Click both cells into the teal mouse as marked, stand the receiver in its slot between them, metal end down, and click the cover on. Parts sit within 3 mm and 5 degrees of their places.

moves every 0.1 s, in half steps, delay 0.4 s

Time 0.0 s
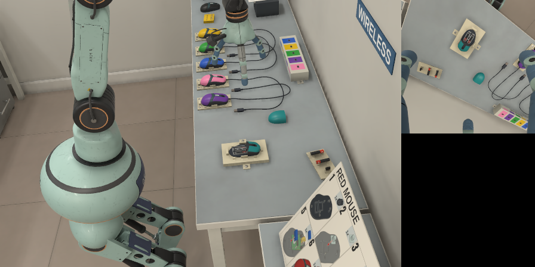C540 R506683538500600499492501600142t500418647i571541647m429541647e421605526

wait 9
R504500500t500501500i499500500m501500500
R522500495498504500500t500512500i490494500m510494500
R547502491498510500500
R573506487496516500500t500510499i491495499m509495499
R591510482496522498500t500507499i491495499m509495499
R598518480494524496500t500506500i490495500m510494500
R593528482494526496500t500505500i490494500m510494500
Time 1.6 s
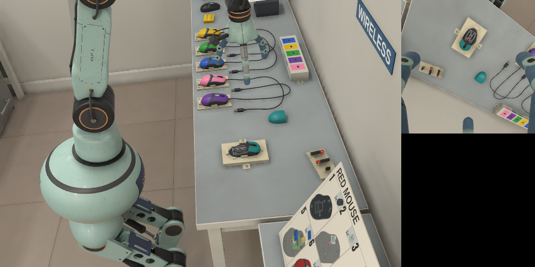C540 R511683537500600499496501600128t500428647i562536647m438536647e426606527

R585540486494526496500t500506500i489494500m511494500
R579548485494526496500t500507500i490494500m510494500
R573558487494526496500t500508500i490494499m510494499
R565564488494526496500t500509500i490494495m510494495
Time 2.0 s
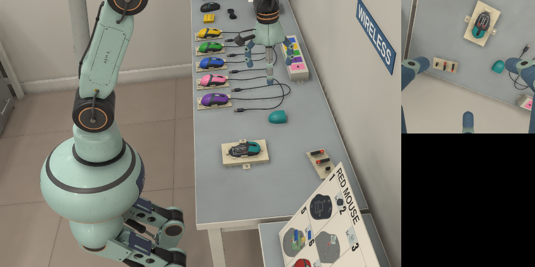C540 R529686533500600495511505599108t500436647i553531647m447530647e440612528

R555570490494526494500t500509500i490494491m510494491
R547572491494524494500t500509500i488493488m512493488
R537574492494522494500t500512495i490494491m510494491
R530578496494522496500t500512491i491494495m509495495
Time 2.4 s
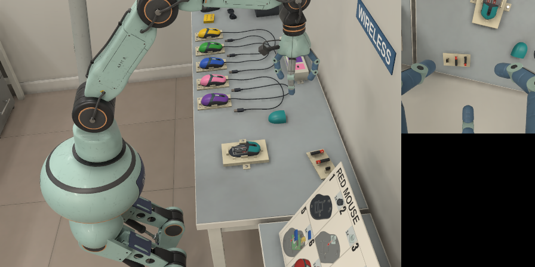C540 R547699530501600490533509594079t500446646i538522645m462522645e460626529

R524578498494520496500t500512488i492495498m508495498
R522578497496520494500t500512491i495497499m505497499
R516578497496520494500t500509495i496498500m504498500
R512578497496518496500t500506498
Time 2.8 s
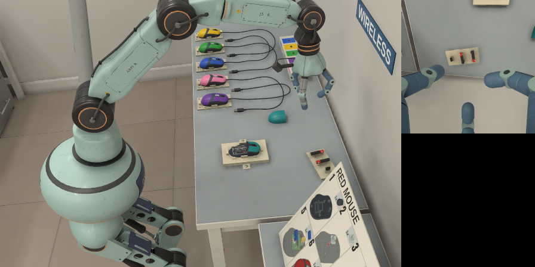C540 R555713528503599486547511587051t500459644i526515634m474515634e467634530

R510578499496516496500t500504499
R508576501496516496500t500504500
R504574500496516496500
R502572500498514494500t500504499i496498498m504498498
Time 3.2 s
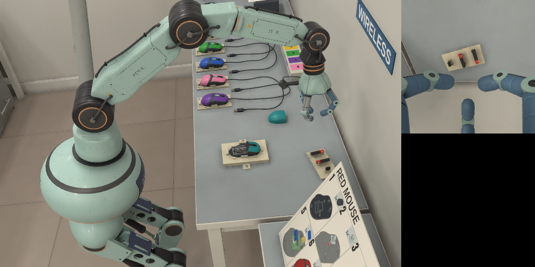C540 R559733527503598482562512578031t500473633i519511633m481511633e475644531

R500564500498512496500t500502500i499500500m501500500
R500550500498510498500t500503499i496498498m504498498
R500530502498506498500t500500501i502501501m498501501
R500510500i502501501m498501501
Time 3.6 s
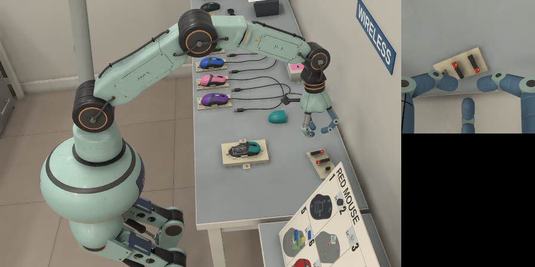C540 R561749527504598479571511570026t500478632i518510632m482510632e479651532

hold
hold
R502522496
R503542492
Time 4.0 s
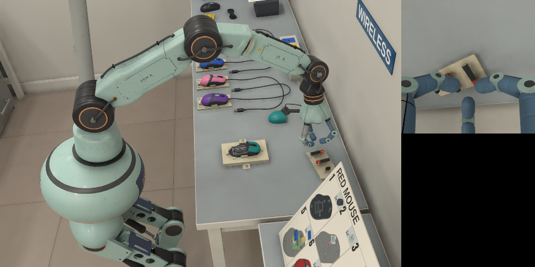C540 R561756527505597478574511566023t500479632i517510632m483510632e481654533

R503548490
R503538492
R502522496
hold
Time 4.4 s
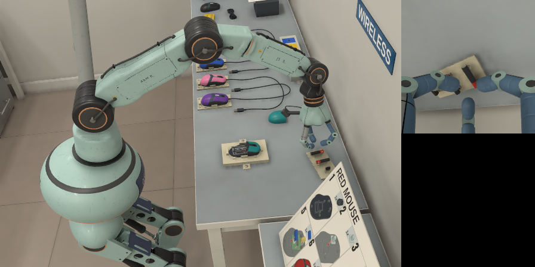C540 R561759526505597478574511566026t500479633i518511633m482511633e481655533

hold
hold
R500502498t500506500i496497500m504497500
hold
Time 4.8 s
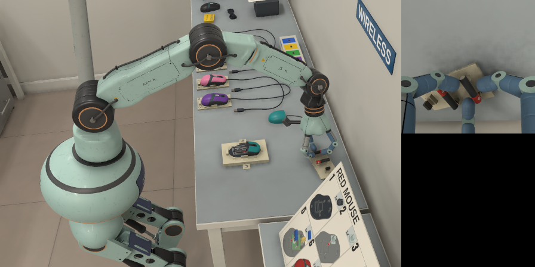C540 R561766525505597478574511566026t500479633i518511633m482511633e484660532

R500502498t500505500i495497500m505497500
Rt500504500i495498500m505497500
R500500498t500504500i495498500m505497500
Rt500505499i500500499m505497499
R502500498t500505499m506497499
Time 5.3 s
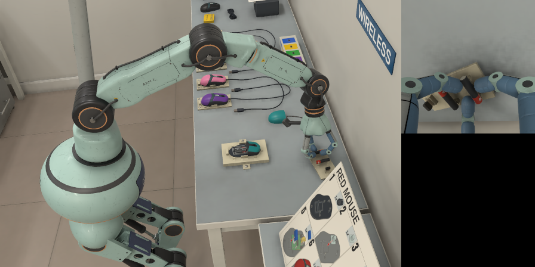C540 R561766525505597478574511566018t500484633i515508633m485508633e484661532

Rt500505499m506498499
Rt500505499m505498499
R500500498t500505499m505498499
Rt500505499
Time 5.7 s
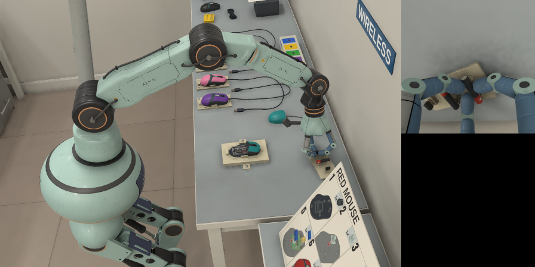C540 R561766524505597478574511566010t500489633i514509633m490505633e484661532

Rt500502498i496498497m503499497
R500494500t500503497i493496496m506497495
R500488500502500500500t500504496i492495495m507496494
R500478500506500500500t500503497i494496496m506497495
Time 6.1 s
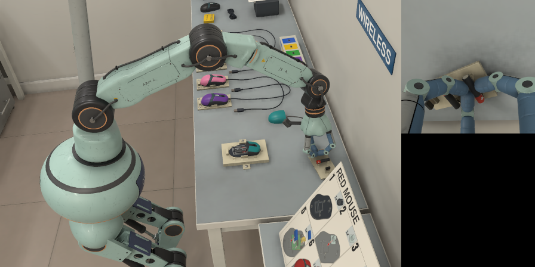C540 R562766524505597478574511566007t500492633i516509633m493504634e484661532

R500472498512500503500m506497496
R500472498514500503500
R500478500514500503500
R500488500
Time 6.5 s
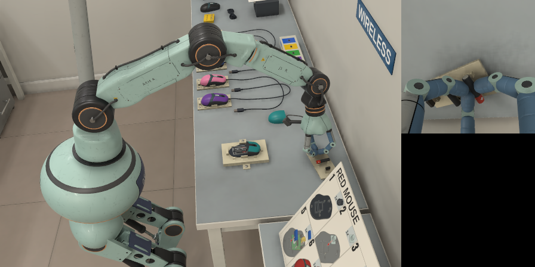C540 R562764524505598480574510566006t500492632i515509633m493503633e483659531

hold
R500500500502500500500
hold
hold
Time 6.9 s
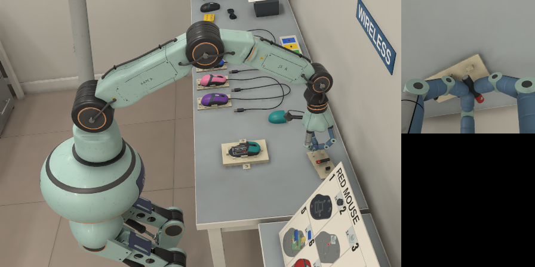C540 R562759524503599489574506567006t500492632i515508633m493503633e482657528

R488484501500502500500
R472468502502504500500
R439468506504506500500
R413480508506506502500
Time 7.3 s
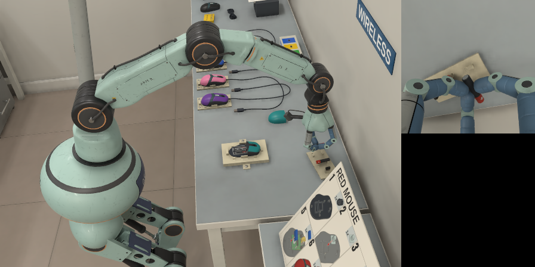C540 R562759524503599489574505567006t500492632i515508633m493503633e482657528

R401488509506506502500
R395496509504508500500t500504497i493496496m506497495
R395500509504508502500i492496495m507497495
R397500509504506502500t500505497m507497494
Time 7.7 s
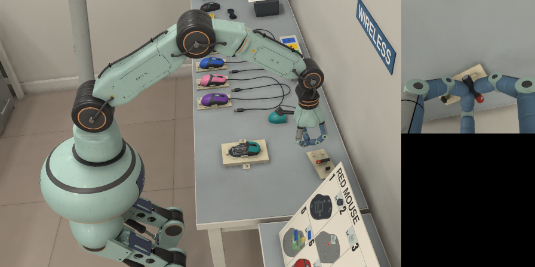C540 R550753525502600492577503564006t500492632i515508633m493503633e475643528

R395500509506506502500i492495495
R397502509506506502500
R401506507504508502500
R409508508504508504500t500504498i493496496m506497496
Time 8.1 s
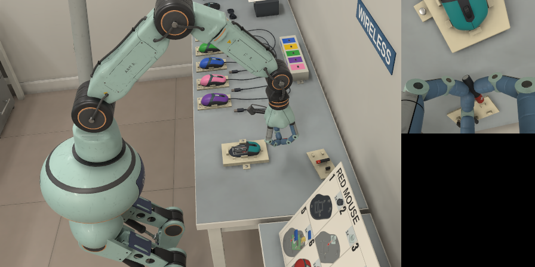C540 R527753528502600495580501560005t500492632i515509632m493503632e463629528

R431516507504506504500t500503498i494496497m505498496
R454522505504504502500
R478516503
hold
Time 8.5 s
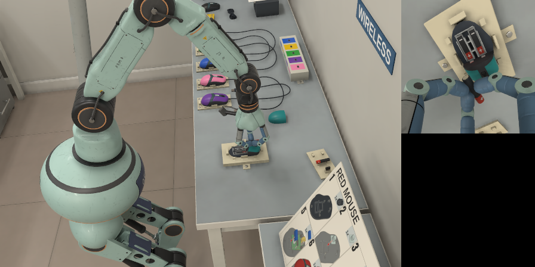C540 R505753530501600498583500556005t500492632i515509632m493503632e453620528

R500500500
hold
R500502500
R502514502
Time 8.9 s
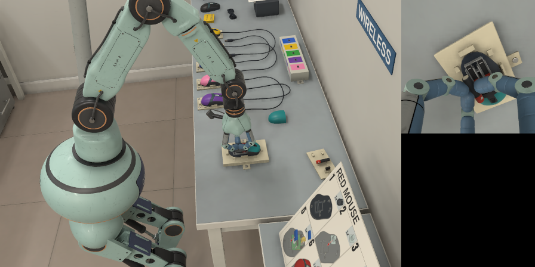C540 R499756530500600500584500554006t500492632i515509633m493503632e452620528

R502526502
R502530502
R500526500
R500514500
hold
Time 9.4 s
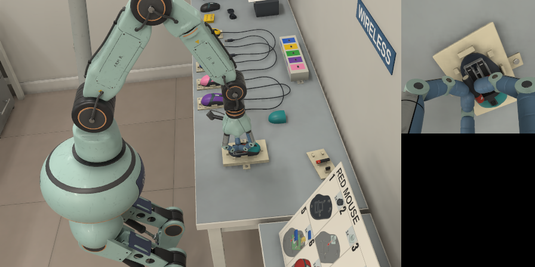C540 R499759531500600500584500554006t500492632i515509633m493503632e455622528

hold
Rt500502499i495497497m504498497
Rt500497499i497498498m499502498
Rt500491501i501500500m492505500
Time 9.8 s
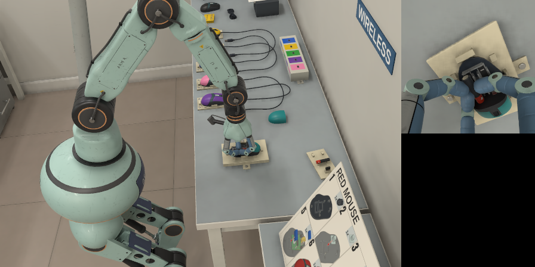C540 R499763531500600500584500554006t500492632i515509633m493503632e457624528

Rt500489501i502501500m491507500
Rt500491501m491507501
Rt500496500i502501500m495503501
Ri502501501m498501501
hold
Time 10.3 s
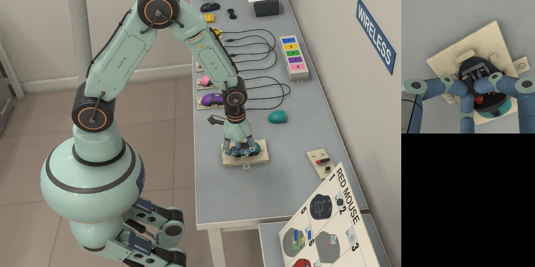C540 R499763531500600500584500554013t500486632i515508632m489505632e457624528

Rt500501500
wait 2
R500490500t500505500i496498501m505497500
R500480502i496498500
R502480504t500505500i495497500m505497500
R504488506t500504500i495497500m505497500
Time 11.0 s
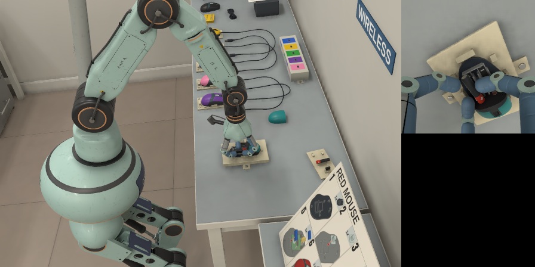C540 R499763531500600500584500554023t500481633i517509632m483510633e457624528

R504496506t500504500i495497500m505497500
R502502504t500504500i495497499m505497499
R500508502t500504500i495497499m505497499
R500512500t500505500i495497500m505497500
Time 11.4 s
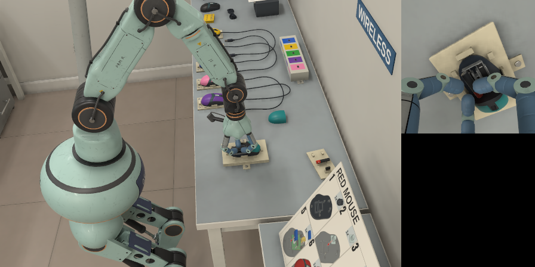C540 R499760531500600500584500554013t500486633i513507633m487507633e455622528

R500516500t500505500
R500520500t500502499i497498498m503498498
R500524500t500506495i492496494m509496494
R500530500t500513490i483491485m517491486
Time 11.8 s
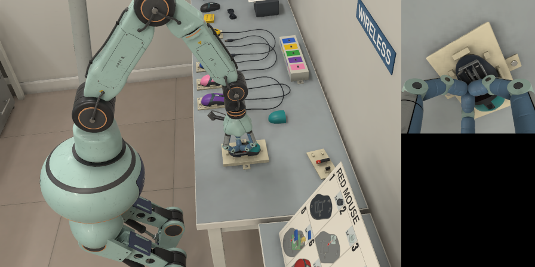C540 R500760532500600500584500554001t500491633i507504633m493504633e455622529

R500528502t500519486i477487478m523488478
R500524502i477488478
hold
hold
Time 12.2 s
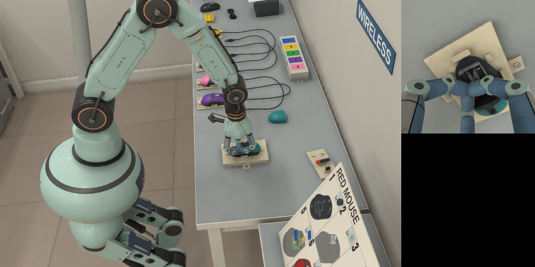C540 R500762532501600500584499554000t500492632i506503632m494502631e457624529

R502502502t500515488i480489481m520490481
R506478502500498504500t500504495i492496492m508497492
R526456498496496502500t500490501i507504499m494505499
R549444489492494499500t500485502i513508501m488509501
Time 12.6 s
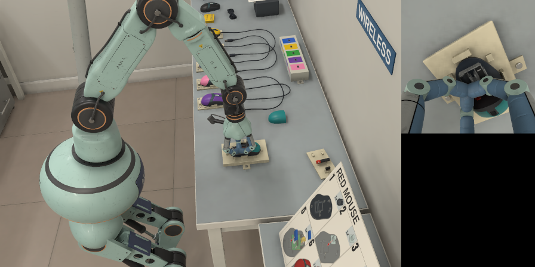C540 R500763532502600500584498554000t500493631i505503631m494501631e457624529

R577462483492492499500t500488503
R598484478492492499500t500494500
R604498477490494499500
R606500477490494497500
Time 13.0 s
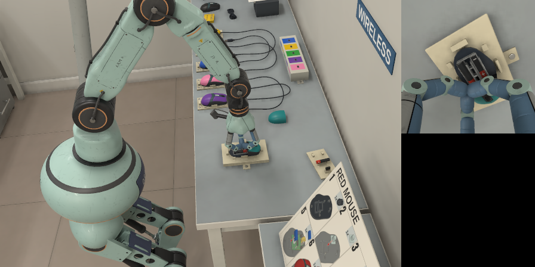C540 R504756531501600498583500555004t500488631i508504630m492504630e454622529

R604500477490494497500
R606500475490494497500
R606500477492494497500
R604502477492494497500
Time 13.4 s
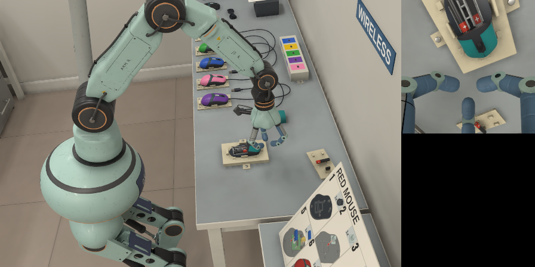C540 R524753526501600491580504560026t500479632i518511633m482511632e461627528

R598508478490494497500
R589516482490494497500
R565528486492494495500
R539534493494494496500
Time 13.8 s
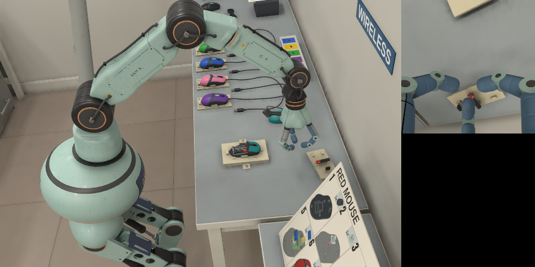C540 R550753520502599485577508563026t500479632i518511633m482511632e475644527

R516522497496496498500
R506508500
hold
hold
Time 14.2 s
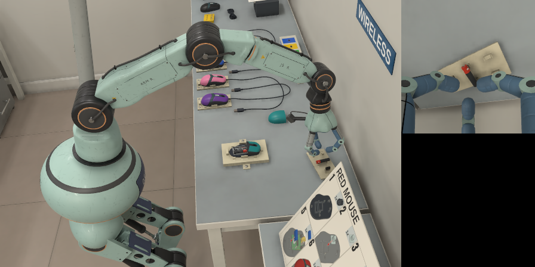C540 R564757517504598480575511565026t500479632i518511633m482511632e482657527

R500516496
R500530494500502500500
R503532492
R502528494
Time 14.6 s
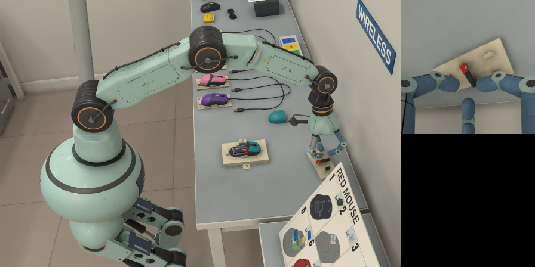C540 R565759517505598478574511566026t500479632i518511633m482511632e484660528

R500516496
hold
hold
hold
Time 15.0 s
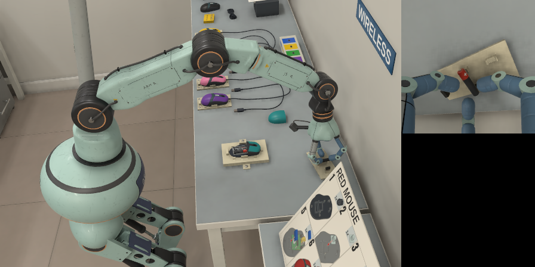C540 R566765515504598478575511566026t500479632i518511633m482511632e485664527

R500502500t500506500i496497500m504497500
R502504500
R502502498i496497500m504497500
R500500498t500503500i495498500m504498500
Rt500503500i495498500m504498500
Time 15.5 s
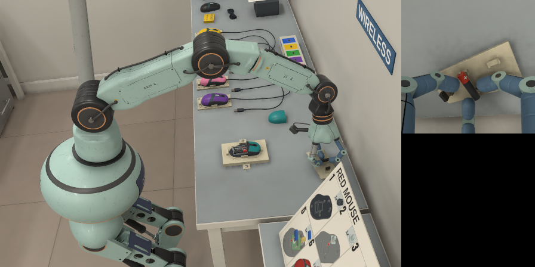C540 R565766515505598478575511566024t500480632i517510633m483510632e486664527

R500500498t500504500i500500499m504498500
Rt500504500i501500499m505498500
R500502498t500505500m505497500
R500502498t500505500m505497499
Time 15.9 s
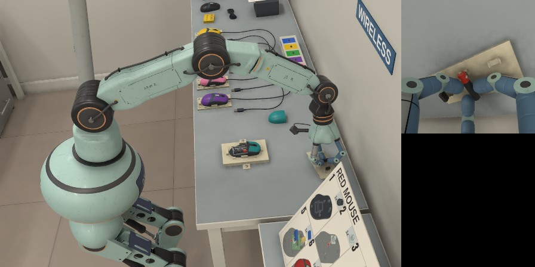C540 R566766515505598478575511566014t500486633i513508634m487507633e486665527

Rt500505499m506497499
Rt500505499
R500500500t500501499i496498498m503499498
R500494500t500503497i493496496m505498495
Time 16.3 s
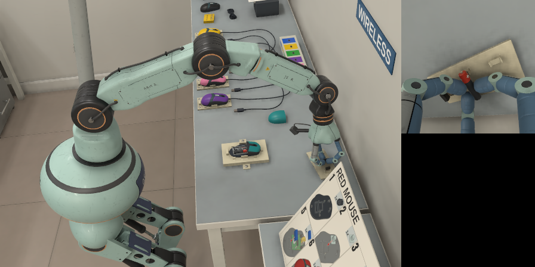C540 R566766514505598478575511566010t500490633i515509633m491505633e486665527

R500486500t500505495i491495494m507496493
R500478500506500500500t500504497i492495495m506497495
R500472498512500503500i494496496m505498496
R500472496514500503500t500503498
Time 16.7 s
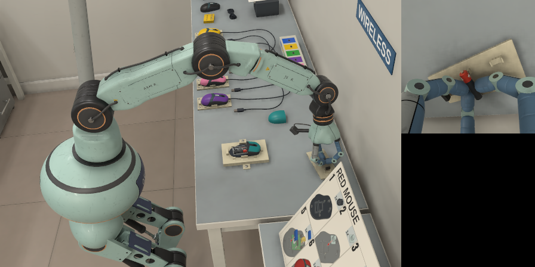C540 R566766514504598478575511566007t500492633i516509633m493503633e486665527

R500478498514500503500
R500488500
R502496500504500500500
hold
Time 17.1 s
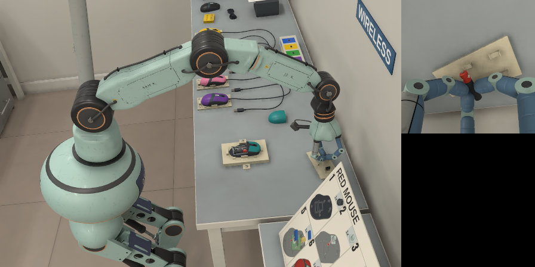C540 R566761514503599485575508566006t500492632i515509633m493503632e485662524

R500500500
R498498500500504500500
R492484503500526498500
R484472507502550496500
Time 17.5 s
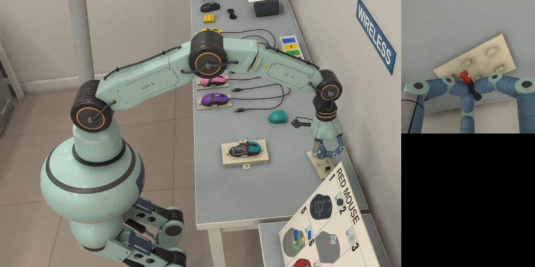C540 R566759514503599489575505566006t500492632i515509633m493503632e484662523

R465472512504572494500
R447480519505586492500t500504497m506498496
R436486524505592492500i493496496m507497495
R430492525507594492500t500505497i492495495
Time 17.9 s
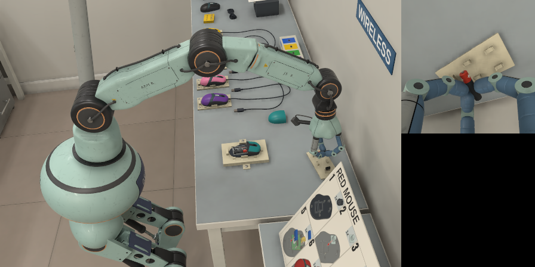C540 R565757515502599489583504556006t500492632i515509633m493503632e484660523

R428498525506592494500
R424500527506594496500
R424500527504592496500
R422500527504594496500
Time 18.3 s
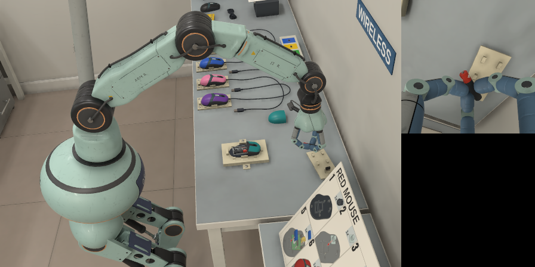C540 R551753520503600492599496487006t500492632i514509633m493503632e475644525

R424500527504594496500
R424500529504594498500
R424500527506594498500
R424500527506594498500
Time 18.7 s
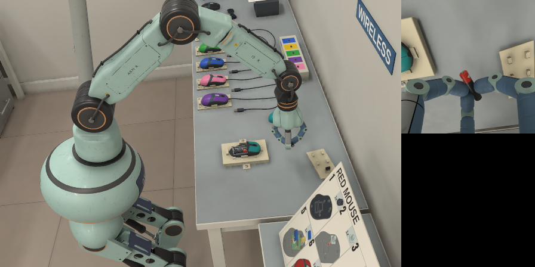C540 R536753525502600494573494432006t500492632i514509633m493503632e469636527

R426502527504592498500
R426502527504594500500
R430506525504592500500
R436512522504590500500
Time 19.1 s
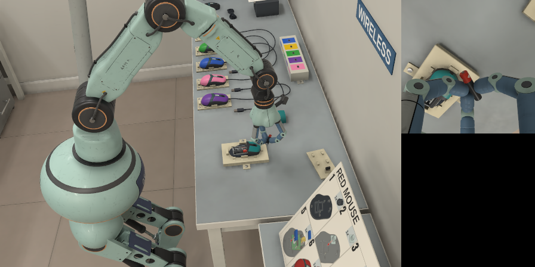C540 R518753532501600497503497400006t500492632i514509633m493503632e459625529

R451518517504580502500
R469522512502564502500
R488516505502536500500
R496506502
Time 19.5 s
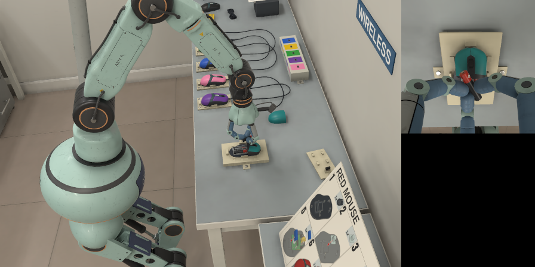C540 R502754538501600499438500421006t500492632i514509633m493503632e452620531

R500500500500502500500t500504497i494496496m507498495
Rt500503497i495496497m506498496
hold
R502502500
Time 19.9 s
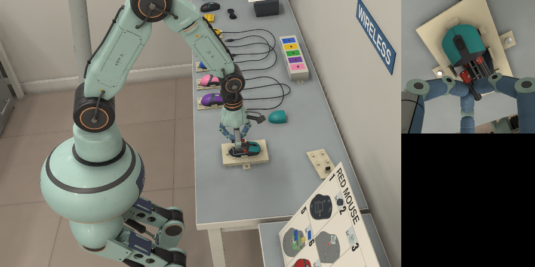C540 R498757539500600500417501444006t500492632i514509633m493503632e452620531

R502512498500496500500
R504524498500494502500
R504526500
R502524500500498500500
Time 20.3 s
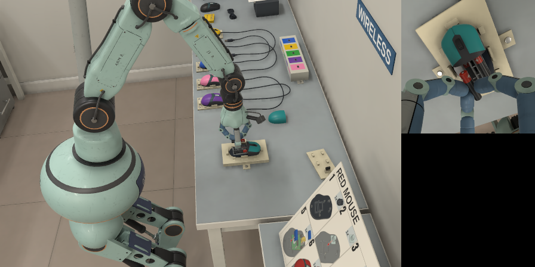C540 R498757539500600500417500444006t500492632i515509633m493503632e452620532

R500512500
hold
Ri494496497
R500502500i495497497
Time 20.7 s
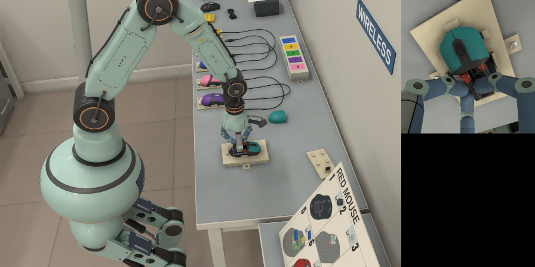C540 R499762539500600500419500441006t500492632i515509633m493503632e457624532

Rt500503499i496498498m504499498
Rt500501499i499499499m501500499
Rt500499500i501500500m499501500
Rt500496500i503501500m497502500
Rt500495500i504502500m496503500
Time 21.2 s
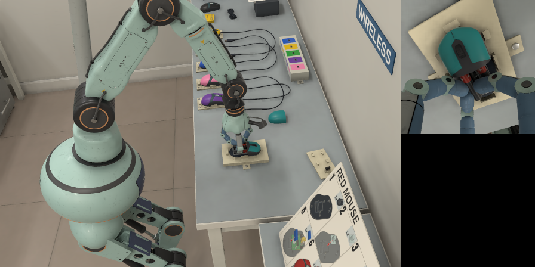C540 R499763539500600500419500441006t500492632i515508632m493503632e457624532

Rt500489501i507504501m490507500
Rt500492500i508505501m493505500
Rt500496500i508505501
Ri507504502
